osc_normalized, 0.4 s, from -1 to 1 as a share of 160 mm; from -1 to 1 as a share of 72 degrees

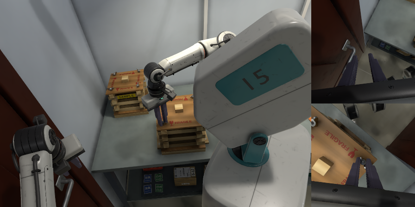R 430 -105 218, 0 0 -100, 41 91 0, 16. L 519 277 329, 36 -14 -92, -35 -94 0, 31. Base. Camera 53 352 846, 50 -57 -66, -82 -55 -14

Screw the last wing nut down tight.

[0.000, 0.001, 0.006, -0.005, -0.003, -0.319, 1.00, 0.000, 0.000, 0.000, 0.000, 0.000, 0.000, 0.52, 0.000, 0.000, 0.000]
